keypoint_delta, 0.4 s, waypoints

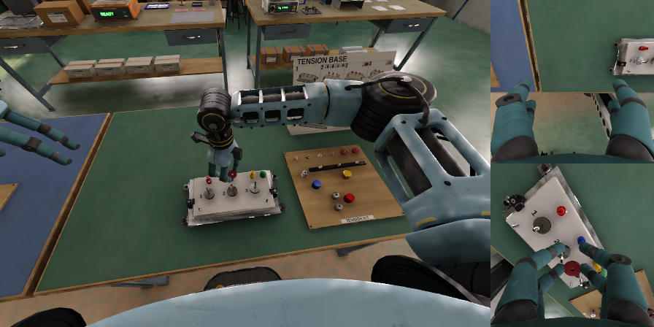R -56 449 290, 1 100 0, 42 0 91, 19, tips 19 -18 131, 19 17 131, -19 19 131, -19 -19 131. L -400 258 202, 0 100 0, 99 0 13, 112, tips 19 66 131, 19 -66 131, -19 -66 131, -19 66 131. Base. Camera 568, 0 82 58, 100 0 0

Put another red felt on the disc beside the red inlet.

R424516466498500494494500506t500500500i500500500m500494498r500507498 L500500500500500500500500500 B500500500
